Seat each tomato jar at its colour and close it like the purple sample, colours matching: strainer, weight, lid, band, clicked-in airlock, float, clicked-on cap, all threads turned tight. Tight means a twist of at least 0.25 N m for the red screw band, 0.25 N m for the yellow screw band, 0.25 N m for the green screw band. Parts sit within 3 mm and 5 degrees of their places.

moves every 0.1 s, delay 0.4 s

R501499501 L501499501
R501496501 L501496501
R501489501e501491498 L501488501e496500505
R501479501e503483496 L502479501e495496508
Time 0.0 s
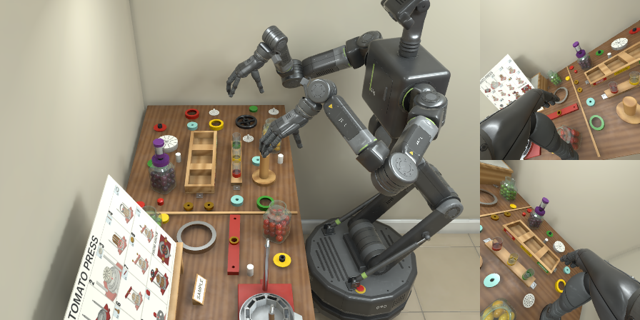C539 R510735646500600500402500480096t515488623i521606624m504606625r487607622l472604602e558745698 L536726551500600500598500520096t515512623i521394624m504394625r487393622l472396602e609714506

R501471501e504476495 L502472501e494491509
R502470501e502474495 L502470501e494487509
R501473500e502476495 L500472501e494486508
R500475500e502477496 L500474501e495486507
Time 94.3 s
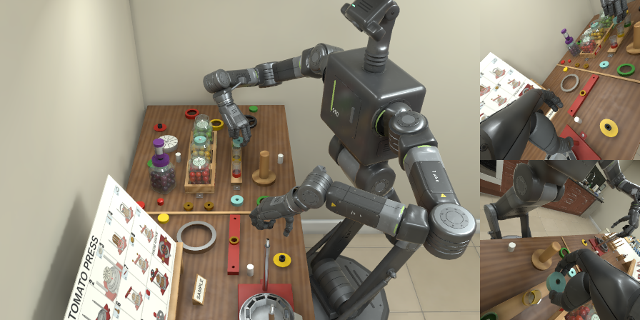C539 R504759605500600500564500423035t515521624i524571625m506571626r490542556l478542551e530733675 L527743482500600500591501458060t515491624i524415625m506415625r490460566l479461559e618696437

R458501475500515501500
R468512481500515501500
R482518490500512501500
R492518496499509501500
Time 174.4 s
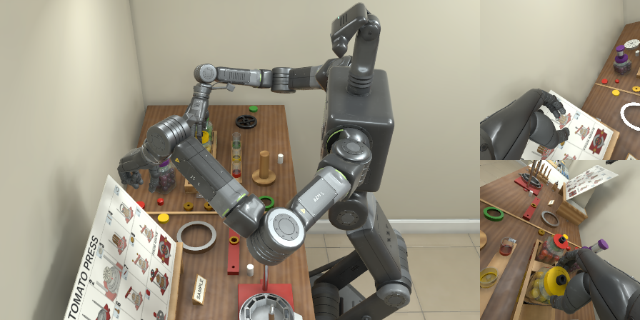C539 R469761613500600500464500407050t508516624i526580625m507582625r490540563l479539556e547729657 L446697475500600500588500452026t514474624i524433625m506433625r490460566l478461560e523684422

R499498501500503500500t520522496i495491499m498488498l500500498
R499498501500507500500t516517498i495493499m499490498r500501498l500500498
R500498501500508501500t514519497i495492499m499489498l500501499
Rt514530493i496485498m500484496r499502499
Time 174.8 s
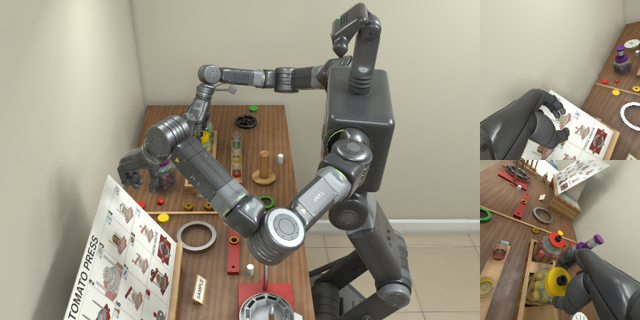C539 R469761612500600500457500410050t506515624i527579625m507582625r490540559l479540554e548729657 L446697475500600500588500452026t514474624i524433625m506433625r490460566l478461560e523684422

R502498500500503500500t514545486i497477496m499478494
Rt514552479i497473494m499474491
Rt514553478i497471493m499473491
Rt512544485i497477496m500478494
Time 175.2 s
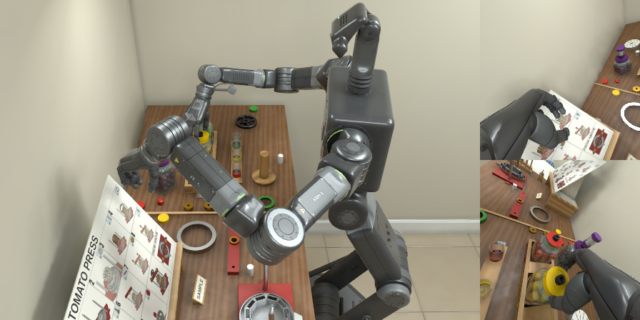C539 R469760613500600500454500411052t512514624i524581625m506581625r490541557l479541551e549729658 L446697475500600500588500452026t514474624i524433625m506433625r490460566l478461560e523684422

Rt505518497i499491499m500491498
Rt500499500i500501500m500501500
Rt501499500i500501500
Rt501498500i500502500m500502500
Rt502499500i500502500m500502500
Rt502495500i500505500m500504500r500499501l500500501
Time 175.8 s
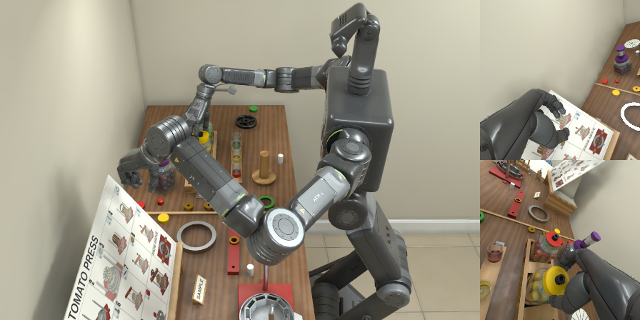C539 R469760613500600500452500413052t512514624i524581625m506581625r490543556l478542551e549729658 L446697475500600500588500452026t514474624i524433625m506433625r490460566l478461560e523684422

Rt503493500i500505500m500505500r500499502
Rt502496500i500502500m501503500r500498506l501498505
Rt501499500i500499500m501500500r500499504l500499503
Rl501497504
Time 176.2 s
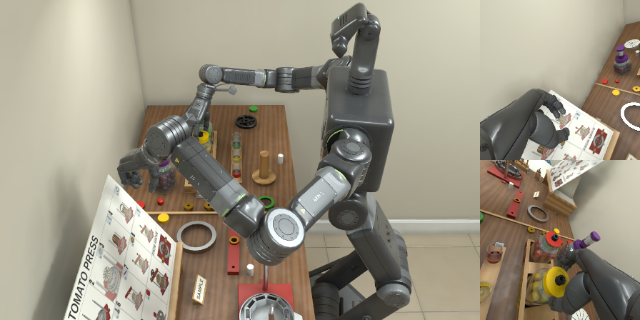C539 R469760612500600500451500413057t512511624i524584625m505583625r490543556l478542551e549729658 L446697475500600500588500452026t514474624i524433625m506433625r490460566l478461560e523684422

R501492500t501501500r500500502l501498503
R501483500t501499500i500502500m500502500l501499504
R501470500m500502500r500500502
R501463501t500499500r500500502
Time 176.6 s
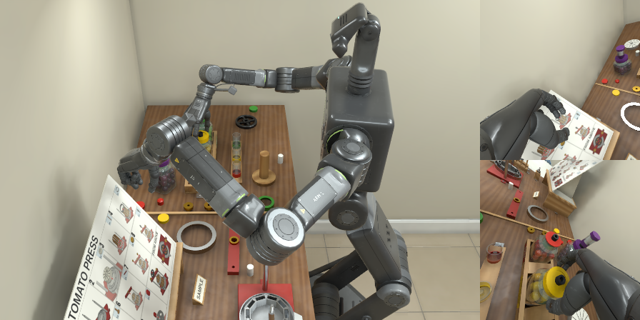C539 R469760612500600500450500413066t514506624i524587625m506587625r490541561l478540555e549729658 L446697475500600500588500452026t514474624i524433625m506433625r490460566l478461560e523684422

R501464501r500500502
R501472501r500500502
R502484500
R501493500
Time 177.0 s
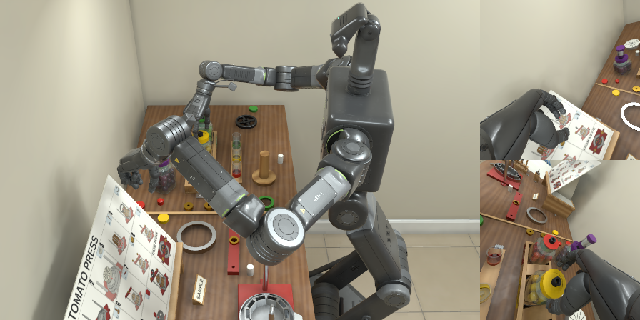C539 R469755612500600500450500413067t515506624i524588626m506588625r490541563l479539559e548727658 L446697475500600500588500452026t514474624i524433625m506433625r490460566l478461560e523684422

hold
hold
hold
hold
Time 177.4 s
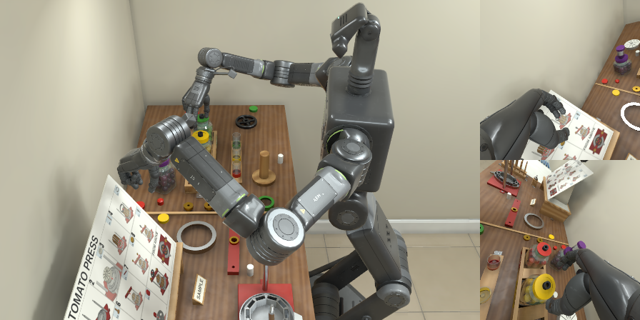C539 R469744612500600500450500413068t515506624i524588625m507588625r490541566l479539560e546723659 L446697475500600500588500452026t514474624i524433625m506433625r490460566l478461560e523684422

hold
R502500500
hold
hold
R501499500
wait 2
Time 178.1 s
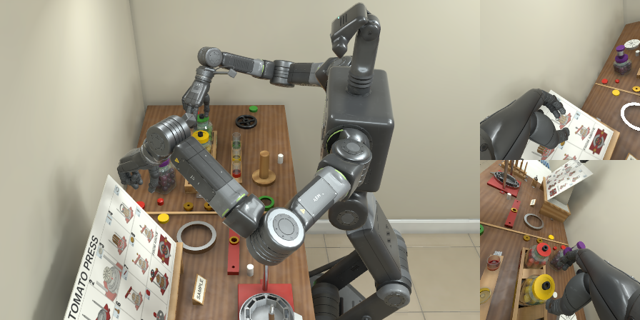C539 R469744612500600500450500413068t515506624i524588625m507588625r490541566l479539560e545723659 L446697475500600500588500452026t514474624i524433625m506433625r490460566l478461560e523684422

R501499499
R502498493500497501500e498497500
R504496482501492502500e494495498
R507494467501485504500e489492496
R512492453500478505500e484491493
R519492442500472505500e480487491
R527492436501467505500e477484488
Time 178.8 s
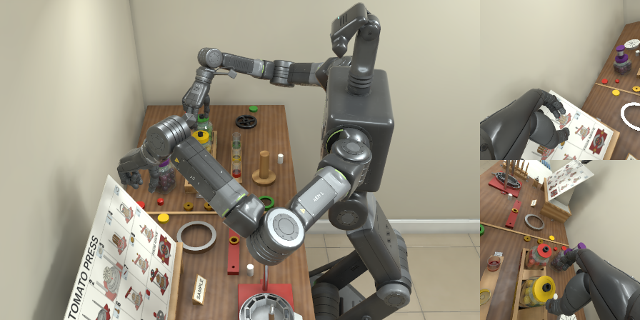C539 R469744611500600500451500413068t515505624i524588625m507588625r490541566l479539560e545723659 L446697475500600500588500452026t514474624i524433625m506433625r490460566l478461560e523684422

R536494432501463505500e475481486
R545497433501460505500e475477486
R552501441501460503500e476474486
R559504450501460501500e476471484
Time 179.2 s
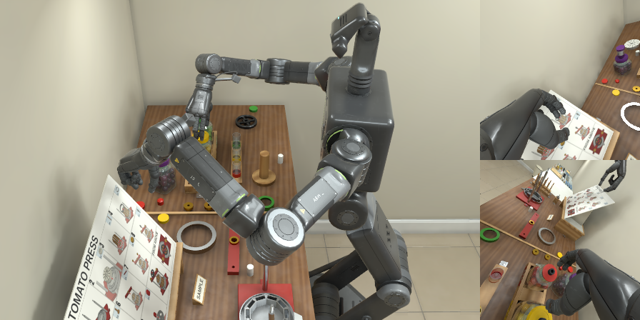C539 R473742595494600500476499403068t515505624i524588625m507588625r490541566l479539560e540719657 L446697475500600500588500452026t514474624i524433625m506433625r490460566l478461560e523684422

R561507461502462499500e479471485
R561510473502465497500e481471484
R557510483503469496500e484471486
R551511493503475495500e487473486
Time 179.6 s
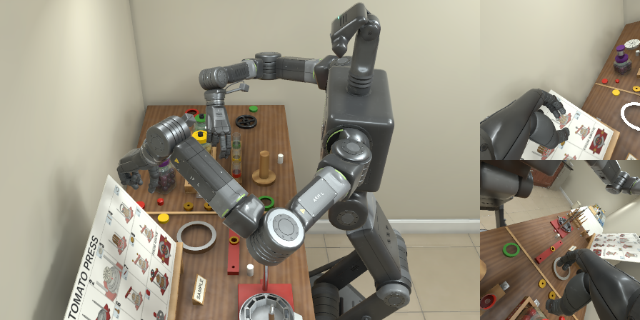C539 R491741566488599497534502406068t515505624i524588625m507588625r490541566l479539560e530710651 L446697475500600500588500452026t514474624i524433625m506433625r490460566l478461560e523684422

R543509499503479494500e490477489
R533507503503485495500e493484491
R523504503502490496500e495489493
R514502503501494498500e497493495
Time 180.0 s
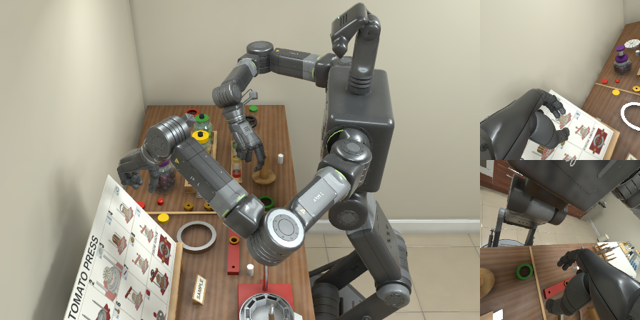C539 R514745556493600497572503431068t515505624i524588625m507588625r490541566l479539560e523699645 L446697475500600500588500452026t514474624i524433625m506433625r490460566l478461560e523684422

Re499496499
hold
hold
R501507501
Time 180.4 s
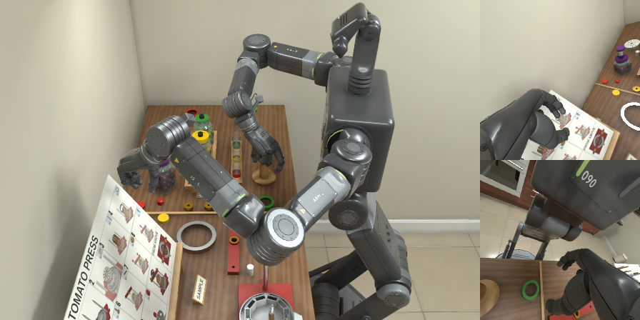C539 R526748557499600500584501446068t515505624i524588625m507588625r490541566l479539560e519692642 L446697475500600500588500452026t514474624i524433625m506433625r490460566l478461560e523684422

R500517501500501499500
R500529502
R501537501
R502544501e500523496
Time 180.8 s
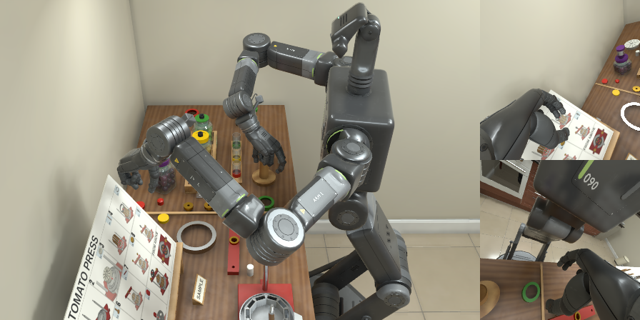C539 R527748557500600500585500447068t515505624i524588625m507588625r490541566l479539560e519691641 L446697475500600500588500452026t514474624i524433625m506433625r490460566l478461560e523684422

R501547501e500523495
R501546501e501523495
R501542501e501522494
R501533501
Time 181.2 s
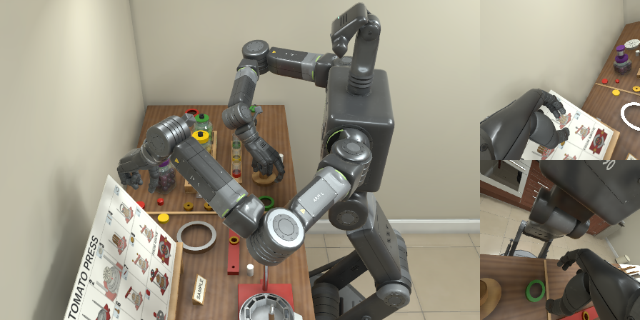C539 R526760557501600500585499447068t515505624i524588625m506588625r490541566l479539560e519697641 L446697475500600500588500452026t514474624i524433625m506433625r490460566l478461560e523684422

R501524501
R501513501
hold
hold
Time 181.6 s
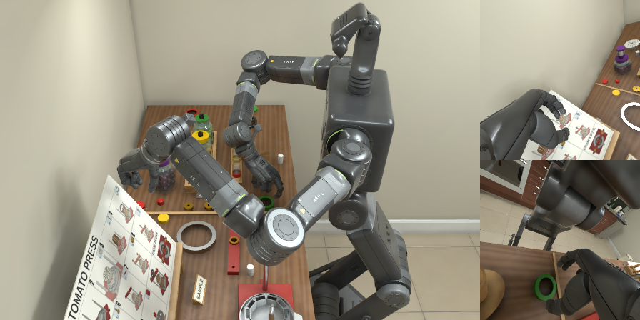C539 R526778557501600500585499447068t515505624i524588625m507588625r490541566l479539560e520706639 L446697475500600500588500452026t514474624i524433625m506433625r490460566l478461560e523684422

R501499500
hold
hold
R501506501
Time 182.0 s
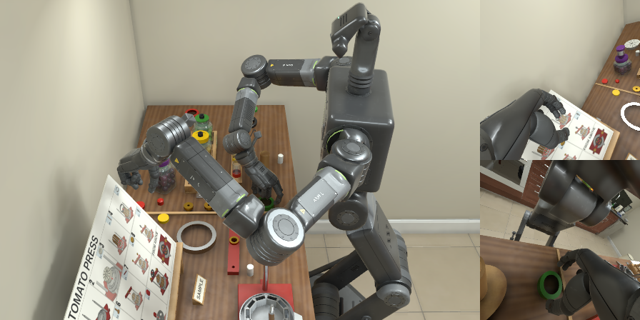C539 R526783557501600500585500447068t515505624i524588625m507588625r490541566l479539560e520710638 L446697475500600500588500452026t514474624i524433625m506433625r490460566l478461560e523684422

R501513502t500503500i500498500m500497500
R501517502t500506500i500495500m500495500
R501515501m500495500
R502511500t500505500i500495500m500495500
Rt500504500i500495500m500495500
R501501501t500499500i500495500m500499500
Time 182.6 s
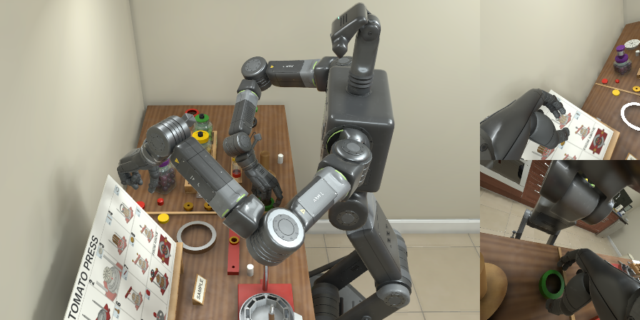C539 R526785557501600500585500447067t515506624i524588625m506588625r490541566l479539560e520711637 L446697475500600500588500452026t514474624i524433625m506433625r490460566l478461560e523684422

Rt500501500i500499500
R501501501t501514499i499495500m500494499r500500499l500501499
Rt502527496i499490499m500488497r500500497l500500497
R501500501t502534493i499484498m499484496l501500497
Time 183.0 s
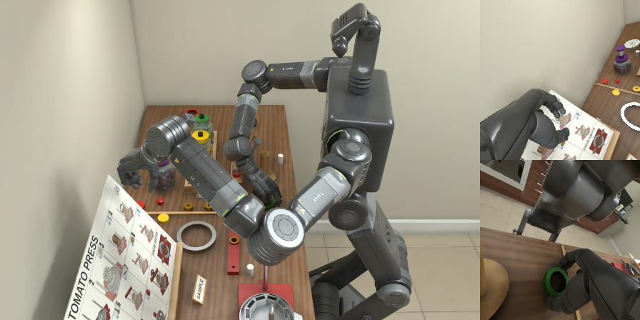C539 R527790557501600500585499447056t515511624i524581626m506582625r490541566l479539560e521714637 L446697475500600500588500452026t514474624i524433625m506433625r490460566l478461560e523684422

Rm499484496r500500497l501501497
Rt502533492i498482497m499482496r500500497l501501497
R501494501
R501485501r500500497l500500498
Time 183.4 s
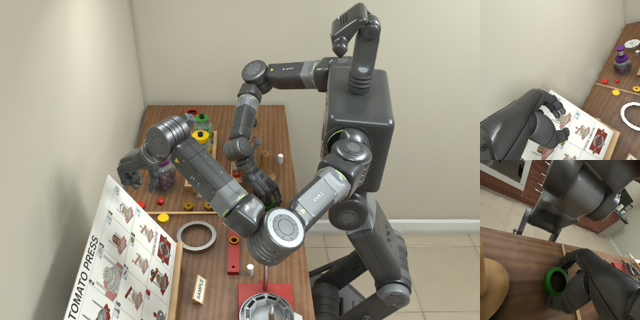C539 R526790557501600500585500447053t516513624i524581626m506581625r490541564l479539558e521714637 L446697475500600500588500452026t514474624i524433625m506433625r490460566l478461560e523684422

R499474504499502500500e499483508
R494466511500506500500t502534492r500501497l500500498
R487462521500509500500
R480462531500510500500
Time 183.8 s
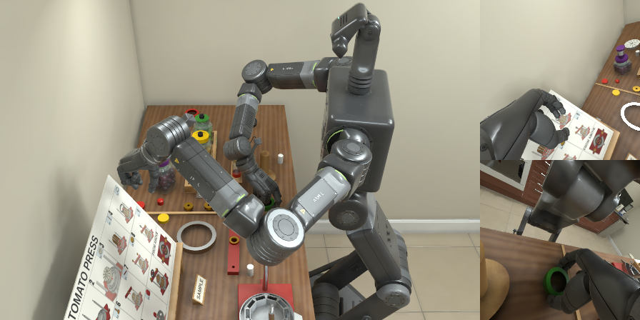C539 R526790557501600500585500447052t515514624i524580625m506581625r490541561l479540555e521714637 L446697475500600500588500452026t514474624i524433625m506433625r490460566l478461560e523684422

R474465539500509500500r500501498l500501499
R472467543500508500500
R471469544500507500500e520478526
R470472544500507500500
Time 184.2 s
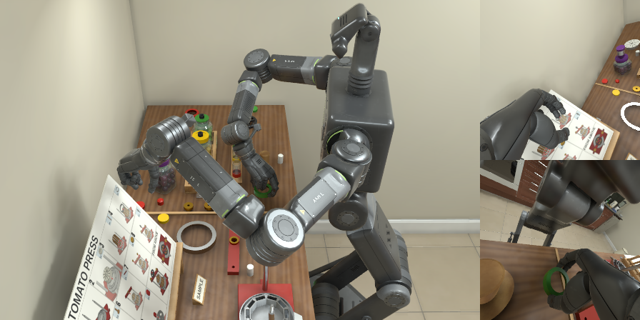C539 R523776562500600500580500440052t515514625i523580625m505581625r490541558l479540552e522707643 L446697475500600500588500452026t514474624i524433625m506433625r490460566l478461560e523684422

R469474545500506500500
R469476547500506500500
R469477547501506500500
R469479547501506500500e508490507
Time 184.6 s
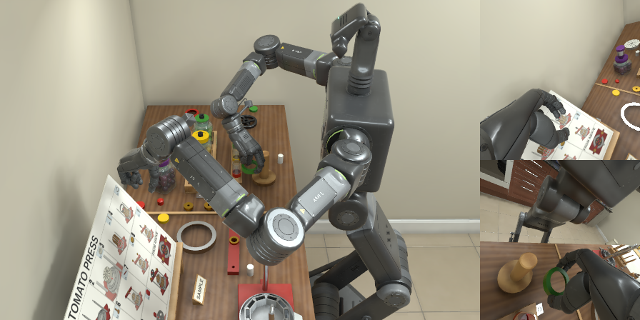C539 R512764579500600499573499432052t515514625i523580625m505581625r490542556l478541551e530699655 L446697475500600500588500452026t514474624i524433625m506433625r490460566l478461560e523684422

R468479547501506500500e506489505
R468481548500506501500e502490502
R469484548500506500500e498494499
R468485548501506500500e496494496
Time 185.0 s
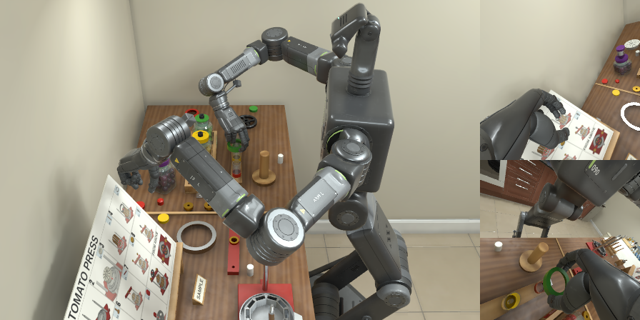C539 R499755597501600499567499426052t515514625i523580625m505581625r490542556l478541551e536694661 L446697475500600500588500452026t514474624i524433625m506433625r490460566l478461560e523684422

R468489548501507500500e490497492
R467491549501508501500e486498489
R469497546501509500500e484500485
R472504542501510500500
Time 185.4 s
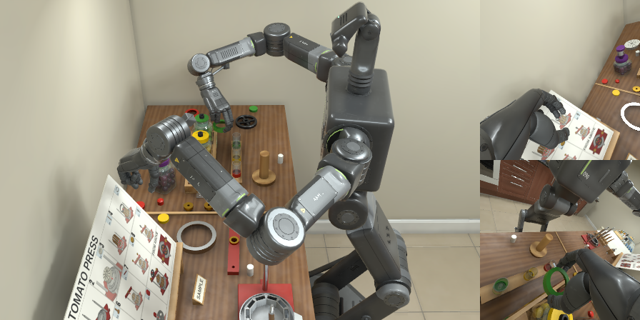C539 R488748613500600499561499421052t515514625i523580625m505581625r490542556l478541551e538690662 L446697475500600500588500452026t514474624i524433625m506433625r490460566l478461560e523684422

R479510532501509500500
R487514520501508501500
R495513508501505501500
R499508502
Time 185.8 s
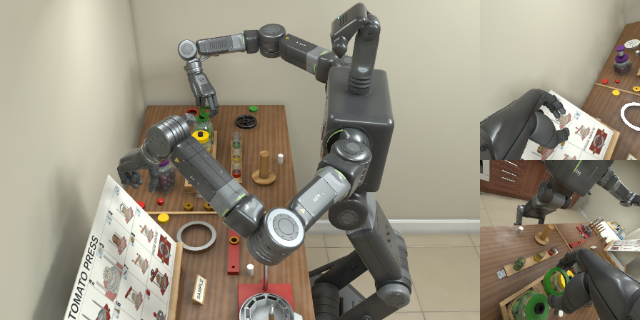C539 R475745632501600499553499415052t515514625i523580625m505581625r490542556l478541551e533690658 L446697475500600500588500452026t514474624i524433625m506433625r490460566l478461560e523684422

R501503500
hold
hold
R501502500
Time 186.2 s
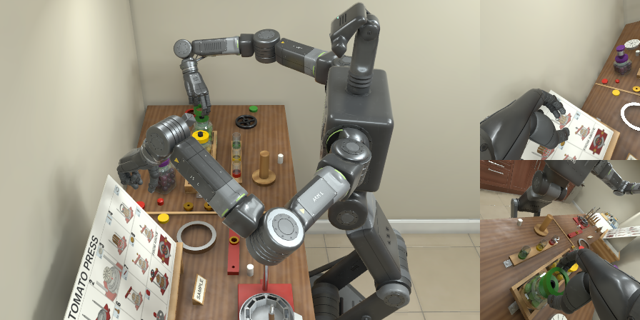C539 R468750641500600499543499410052t515514625i523580625m505581625r490542556l478541551e529693654 L446697475500600500588500452026t514474624i524433625m506433625r490460566l478461560e523684422

R501505500t501534492m501482496r499501499l500501499
R501509500
R501511500
R501514501
R502513501
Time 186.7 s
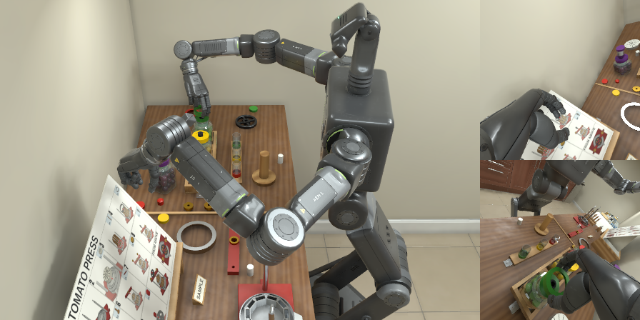C539 R468751641500600500543500410052t515514625i523580625m505581625r490542556l478541551e529693654 L446697475500600500588500452026t514474624i524433625m506433625r490460566l478461560e523684422

R502511500
R502507500
hold
R501501500t504534491
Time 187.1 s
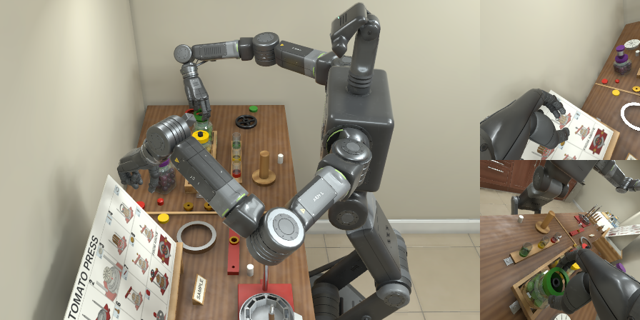C539 R468755641500600500543500410052t514514624i524580625m507581626r489543555l478542551e528696653 L446697475500600500588500452026t514474624i524433625m506433625r490460566l478461560e523684422

hold
hold
hold
R501501500500523500500t504530494i498485498m499485497e518497519
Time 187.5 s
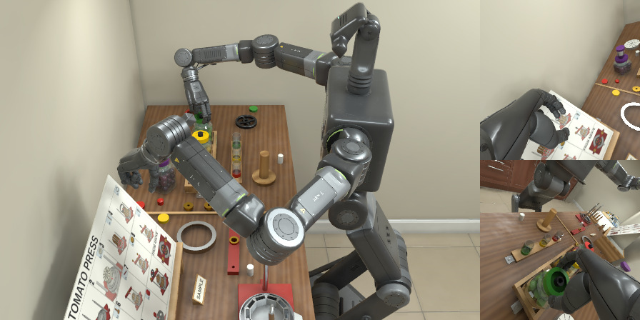C539 R468758641500600500543500410052t513514624i524580625m507581626r489543555l478542551e528697653 L446697475500600500588500452026t514474624i524433625m506433625r490460566l478461560e523684422

R501501500500546500500t503526495i498487498m499486497
R502501501500562500500t502524495i498488498m499487497
R502501501500562501500t502522496i499489498m500488497e557493541
R502501501500558501500i499489499
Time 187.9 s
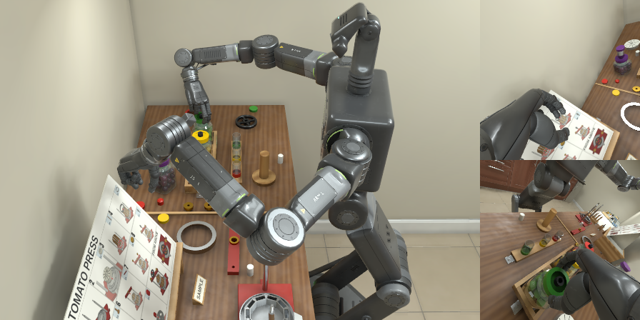C539 R468759641500600500542500409052t514514624i524580625m507581626r489543555l478542551e528697652 L446697475500600500588500452026t514474624i524433625m506433625r490460566l478461560e523684422

R502501501500553500500t502527495i499486498m500486497e540486522
R502501500499548500500t502530494i498484498m499484497
R502501500499541501500t502533492i498483497m499483496e521484510
R502501500500536501500
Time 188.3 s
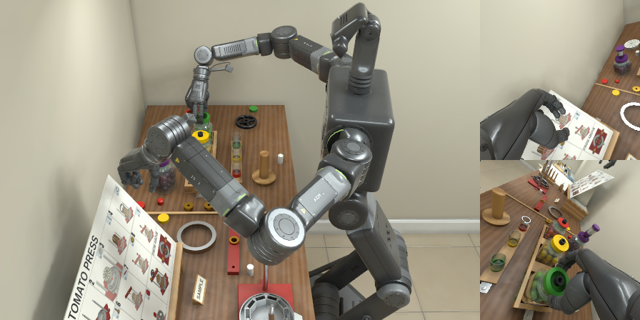C539 R468759641500600500476501403052t515513624i524580625m506581625r489543555l478542551e545695667 L446697475500600500588500452026t514474624i524433625m506433625r490460566l478461560e523684422

R502501500500534500500t503533492
R501501500500533500500
R502501500500532500500t503531493i498485498m500484496e500485499
R502501500500532500500t503529494i498486498m500485497
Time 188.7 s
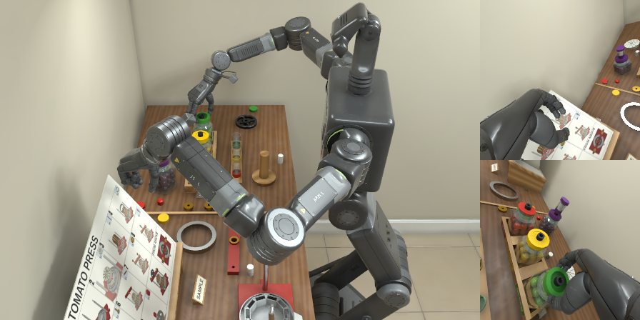C539 R468759641500600500419500442052t515513624i524580625m506581625r489543555l478542551e558690674 L446697475500600500588500452026t514474624i524433625m506433625r490460566l478461560e523684422

R502501500500532500500t503527495i499487498m500486497
R501501500500537500500
R501501500500543500500
R501501500500549500500e473501488
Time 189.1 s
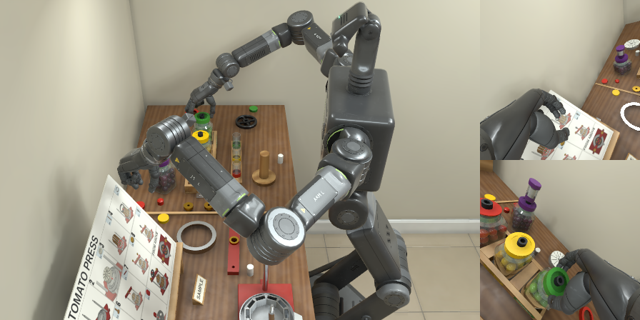C539 R468759641500600500402500481052t515513624i524580625m506581625r489543555l478542551e560685675 L446697475500600500588500452026t514474624i524433625m506433625r490460566l478461560e523684422

R501501500500555500500
R501501500501559499500t503529494i498486498e455500475
R500501500501562499500
R501501500500563499500e451504465
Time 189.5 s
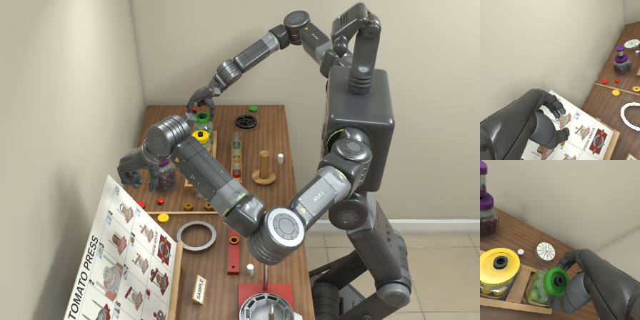C539 R468759641499600500405500532052t515513624i524580625m506581625r489543555l478542551e557684673 L446697475500600500588500452026t514474624i524433625m506433625r490460566l478461560e523684422

R501501500500562500500t504530493m500485496
R502501500500553499500t504530494
R502501499500533499500
Ri498485498
